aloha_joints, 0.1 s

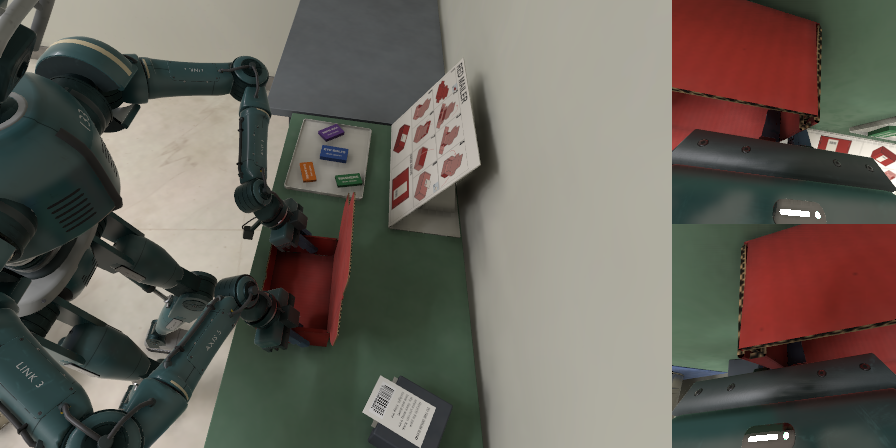R joints 75 35 -100 107 35 -70 86, 516 -113 25, 59 0 -81, -2 100 -1, 9. L joints 77 35 -103 111 32 -74 92, 504 117 36, 62 3 -78, -3 100 2, 11. Torso joints 352. Base. Camera 549 -448 867, 1 61 -79, 99 10 8
[1.337, 0.611, -1.798, 1.943, 0.555, -1.293, 1.614, 0.10, 1.302, 0.603, -1.753, 1.864, 0.607, -1.223, 1.494, 0.08, 0.352, 0.000, 0.000, 0.000]

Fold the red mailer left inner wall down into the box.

[1.311, 0.585, -1.820, 1.901, 0.526, -1.318, 1.626, 0.07, 1.294, 0.598, -1.761, 1.854, 0.589, -1.220, 1.501, 0.07, 0.351, 0.000, 0.000, 0.000]
